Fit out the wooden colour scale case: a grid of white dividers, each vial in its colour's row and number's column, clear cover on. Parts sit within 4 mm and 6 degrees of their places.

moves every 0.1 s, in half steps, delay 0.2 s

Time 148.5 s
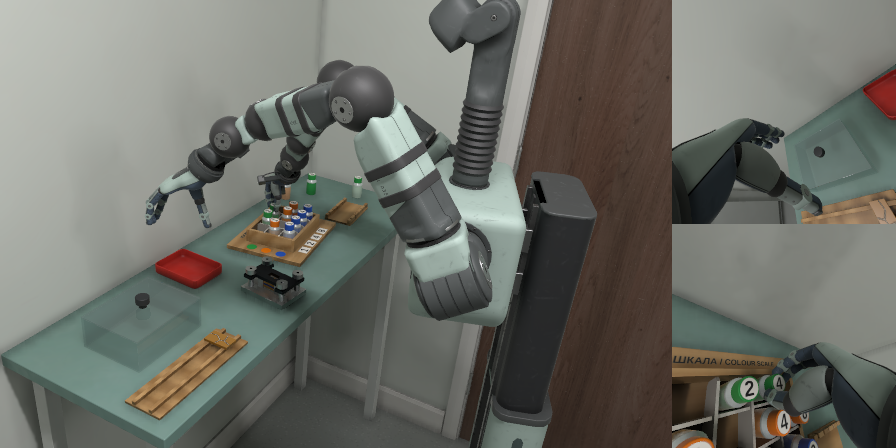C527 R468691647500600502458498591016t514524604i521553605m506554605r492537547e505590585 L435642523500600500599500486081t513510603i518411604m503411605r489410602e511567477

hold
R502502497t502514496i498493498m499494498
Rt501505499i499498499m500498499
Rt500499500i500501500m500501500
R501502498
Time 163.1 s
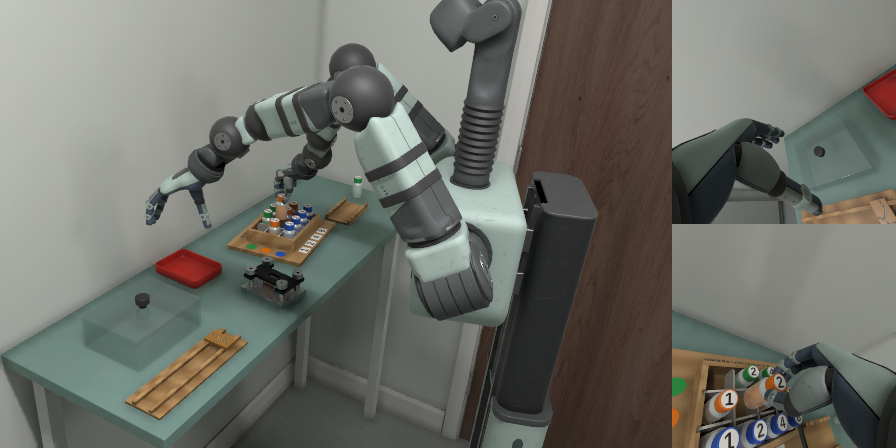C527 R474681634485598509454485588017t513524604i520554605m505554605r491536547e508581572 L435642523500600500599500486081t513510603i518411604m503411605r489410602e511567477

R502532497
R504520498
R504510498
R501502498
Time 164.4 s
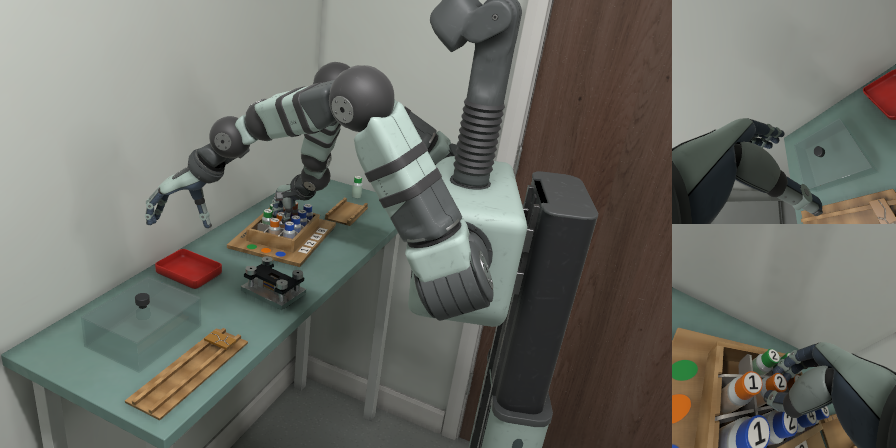C527 R474692634484598509454485588020t512523604i520555605m505555605r491536547e503588574 L435642523500600500599500486081t513510603i518411604m503411605r489410602e511567477

R507460505t500493500i500507500m500508500r500499502
R523452530500500497500t500490500i500510500m500510500r500498505
R542460559498502496500t500489500i500511500m500511500r501498506
R555478578498502496500r501499505
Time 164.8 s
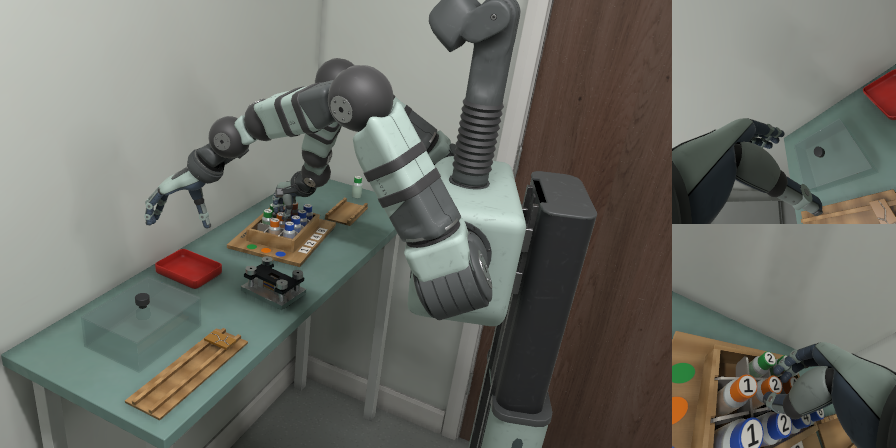C527 R475687635485598509454485588030t512518604i520560605m505561605r491535548e507583576 L435642523500600500599500486081t513510603i518411604m503411605r489410602e511567477

R558492587498502496500r500500504
R558498587498502496500
R557498586498502496500
R558496585498502496500r500500501
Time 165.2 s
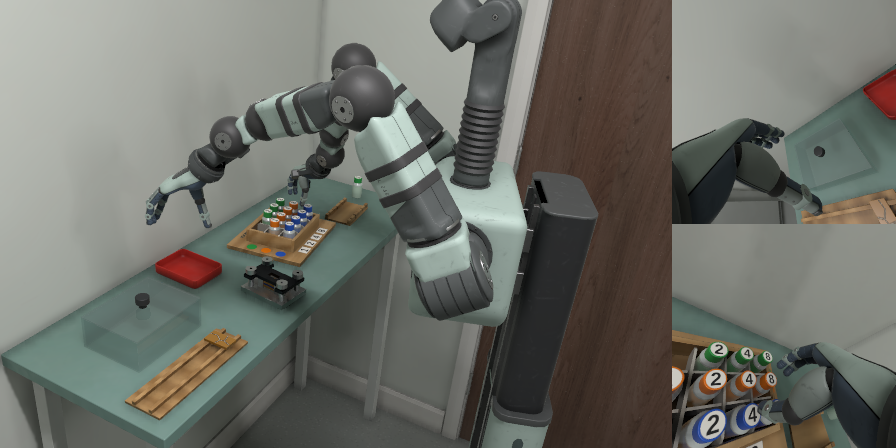C527 R485683650488599508455488588047t512509604i520569605m505569605r492534554e513580587 L435642523500600500599500486081t513510603i518411604m503411605r489410602e511567477

R561496584498502496500e530518562
R560498586498502496500
R560498586499502494500
R558498585
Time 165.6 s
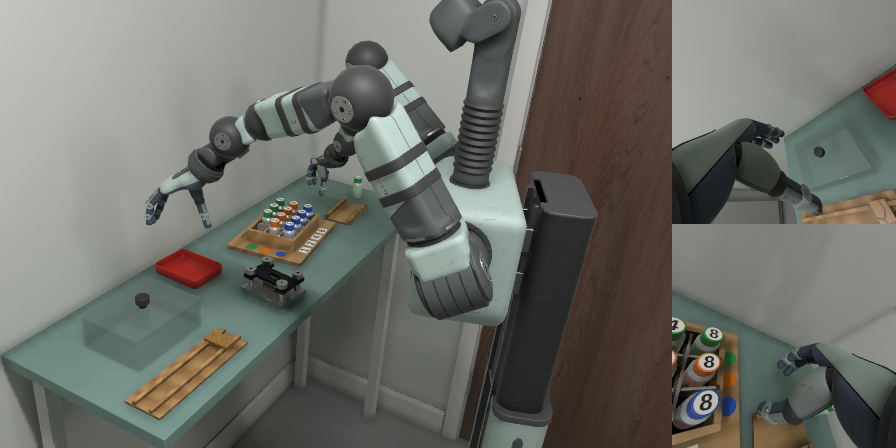C527 R497683669491599506456491589048t512509604i520569605m505570605r491534555e520582602 L435642523500600500599500486081t513510603i518411604m503411605r489410602e511567477

R558498585500502497500
R560498586498504496500
R560498586
R556500583500502497500
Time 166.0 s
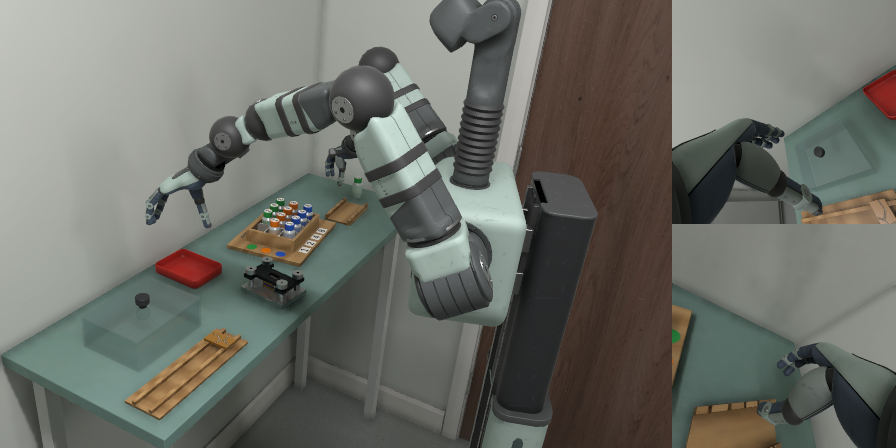C527 R511683690494600504457494590048t512509604i520569605m505570605r491534556e530589618 L435642523500600500599500486081t513510603i518411604m503411605r489410602e511567477

R554504577499502494500
R544514563
R532522545
R519524525501502498500
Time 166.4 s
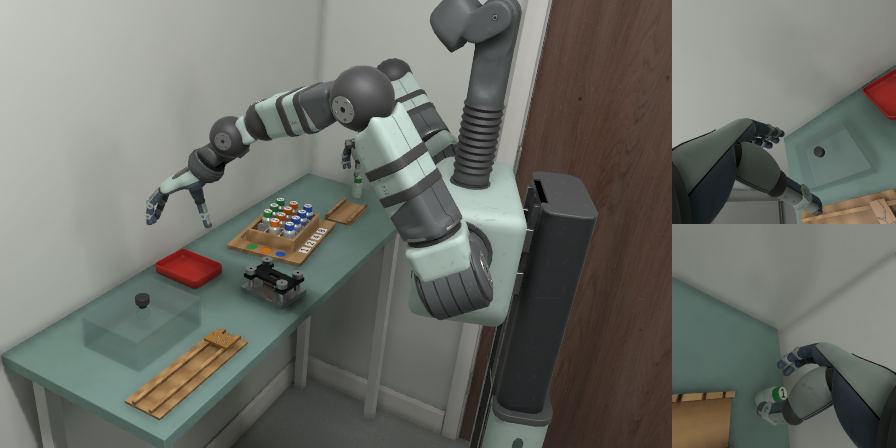C527 R521684706497600503458496591048t512509604i520569605m505570605r491534556e537596626 L435642523500600500599500486081t513510603i518411604m503411605r489410602e511567477

R509518509
R503508500
hold
hold
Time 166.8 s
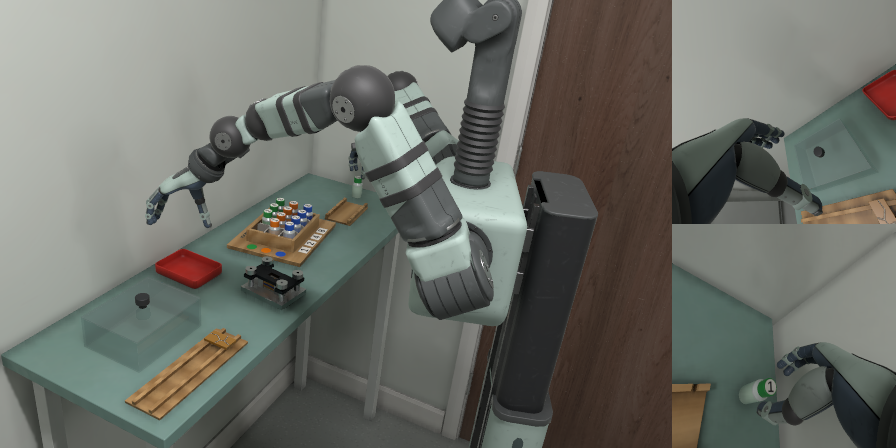C527 R526689713499600503459497591048t512509604i520569605m505570605r491534556e542604631 L435642523500600500599500486081t513510603i518411604m503411605r489410602e511567477

hold
R504510501t500503500i499498500m500498500
R505520503499498502500t500506500i499495500m500495500
R505520503t500509500i500491500m500492500
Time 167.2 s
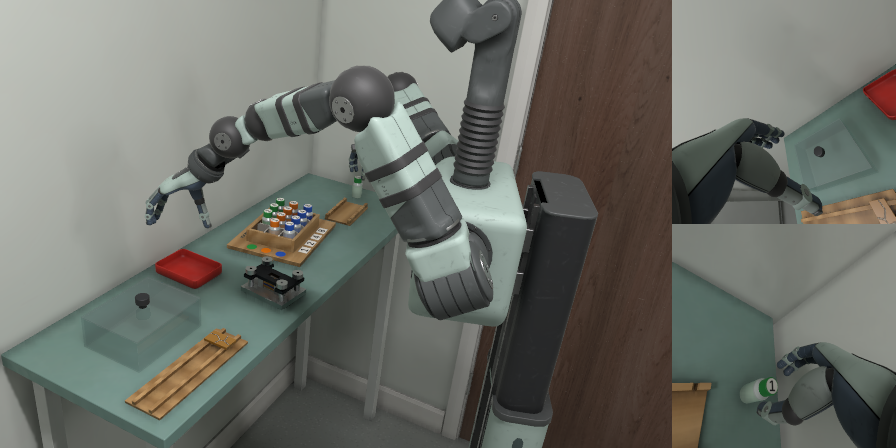C527 R525689713499600503459497591048t512509604i520569605m505569605r491534556e542604631 L435642523500600500599500486081t513510603i518411604m503411605r489410602e511567477

R506516499t500511500i500489500m500490500
R502508497t500511500i500489500m500489500
Rt500509500i500495500m500495500
Rt500502500i500495500m500495500
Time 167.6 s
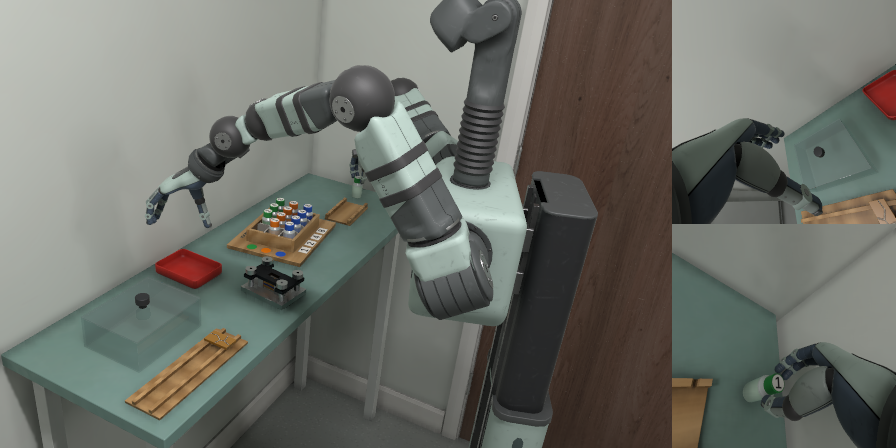C527 R526694714498600503458497591029t512519604i520559605m505560605r491534556e543607633 L435642523500600500599500486081t513510603i518411604m503411605r489410602e511567477

Rt500498500i500498500m500499500
Rt501505499i499495499m500496499r500500499
R502494497t502513497i499494498m500494498r500500497
R502476497t501509498i499497499m500497499
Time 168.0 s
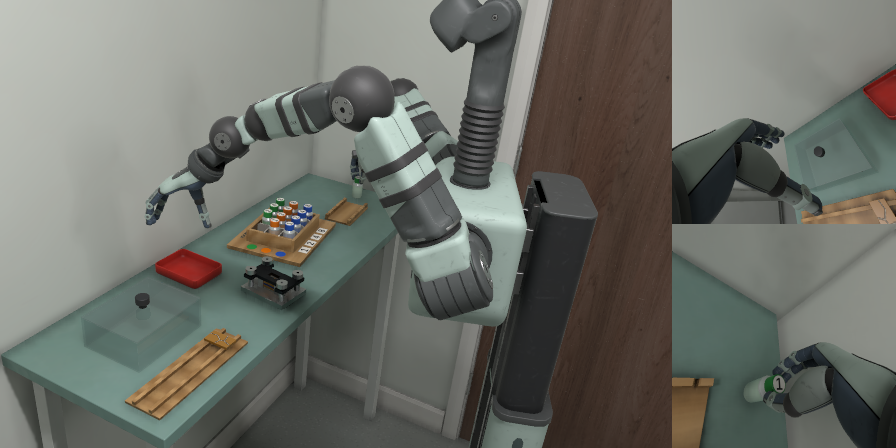C527 R526694714498600503458497591021t512522604i520554606m505555605r491534556e543608633 L435642523500600500599500486081t513510603i518411604m503411605r489410602e511567477

R501452496t501509497i500496498m500497498
R496422492t501510497i499495498m500496498r500500498
R488402482500498500500t501511497i499494498m500495498r500500498
R469412457t501512497i499493498m500494498r500500498
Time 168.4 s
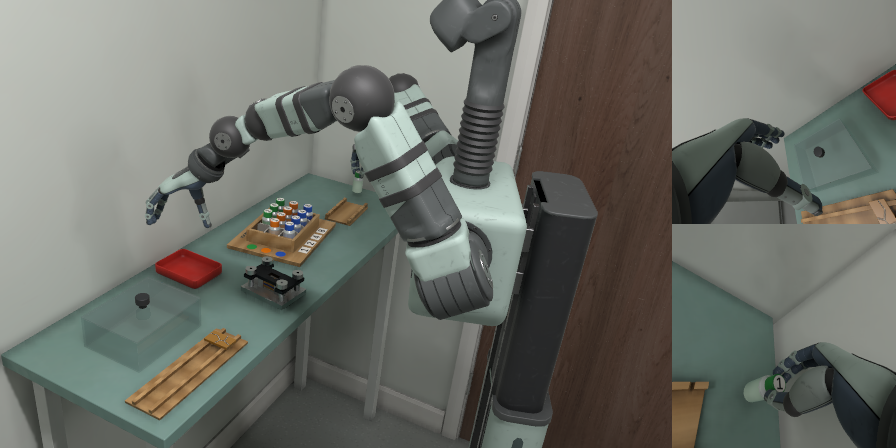C527 R526685714498600503458497591018t513524604i520554605m505554605r491534552e542602631 L435642523500600500599500486081t513510603i518411604m503411605r489410602e511567477

R453436431501496498500t501513496i499492498m500493498r500500498
R441466417501496498500t501515496i499491498r500500498
R434486410500496500500t501517495m500492497r500501498
R433498407500496500500r500501498
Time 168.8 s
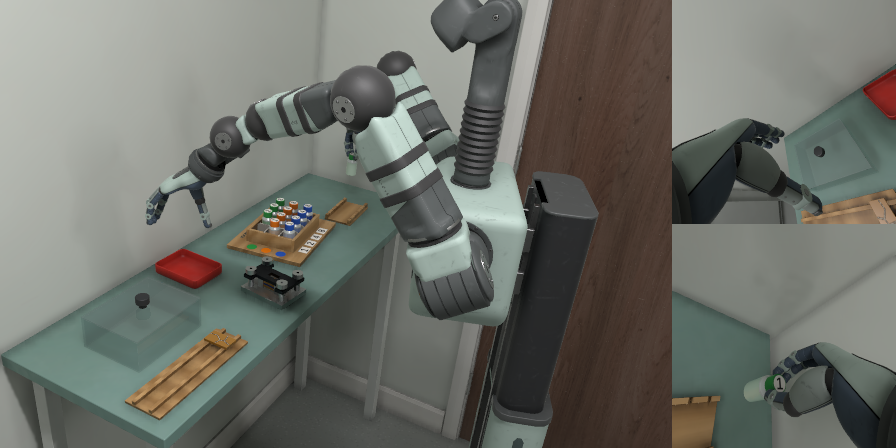C527 R518671704499600503456496590017t513524604i520554605m505554605r491534550e537590623 L435642523500600500599500486081t513510603i518411604m503411605r489410602e511567477

R435498408500496500500
R433498407500496500500i498491497r500501499
R433496407500496500500e450486428
R433496407498496499500
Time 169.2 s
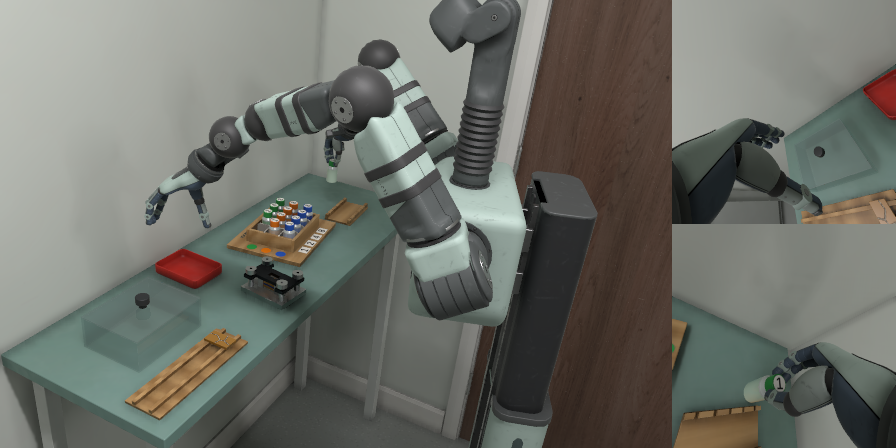C527 R504671684499600504454496589017t512525604i520553605m505554605r491535548e526582609 L435642523500600500599500486081t513510603i518411604m503411605r489410602e511567477

R433498407498496499500
R432498409500496500500
R432498409500496500500
R433496407500496500500
